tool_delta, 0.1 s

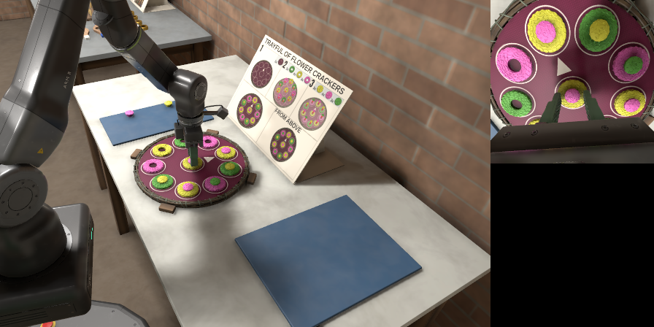R -120 698 877, 0 100 0, 25 0 -97, 38. Base. Camera 739, 3 63 77, 100 -4 0

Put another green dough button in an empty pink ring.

R502484474500500500506 B500500500
